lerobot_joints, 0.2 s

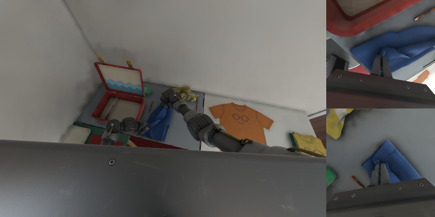R joints 33 -13 -29 42 -8 -66 80, 581 2 37, 17 6 -98, -64 -75 -16, 3. L joints -4 10 -8 97 -64 -58 118, 369 137 38, 20 -37 -91, 63 -66 41, 4. Torso joints 910. Base. Head 3 61. Camera 116 4 827, 48 3 -88, 5 -100 0
{"right_j1.pos": 33.2, "right_j2.pos": -12.9, "right_j3.pos": -28.6, "right_j4.pos": 41.7, "right_j5.pos": -8.1, "right_j6.pos": -66.0, "right_j7.pos": 79.8, "right_grip.pos": 3, "left_j1.pos": -4.1, "left_j2.pos": 9.8, "left_j3.pos": -8.3, "left_j4.pos": 97.3, "left_j5.pos": -64.1, "left_j6.pos": -58.2, "left_j7.pos": 117.5, "left_grip.pos": 4, "t1.pos": 909.7, "forward.pos": 0.0, "left.pos": 0.0, "turn_left.pos": 0.0, "pan.pos": 3.1, "tilt.pos": 61.1}

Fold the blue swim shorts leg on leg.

{"right_j1.pos": 33.6, "right_j2.pos": -13.1, "right_j3.pos": -28.7, "right_j4.pos": 40.4, "right_j5.pos": -7.7, "right_j6.pos": -65.9, "right_j7.pos": 79.9, "right_grip.pos": 2, "left_j1.pos": -4.3, "left_j2.pos": 10.0, "left_j3.pos": -7.1, "left_j4.pos": 95.9, "left_j5.pos": -64.1, "left_j6.pos": -54.3, "left_j7.pos": 116.4, "left_grip.pos": 5, "t1.pos": 909.8, "forward.pos": 0.2, "left.pos": 0.0, "turn_left.pos": 0.0, "pan.pos": 3.1, "tilt.pos": 61.1}
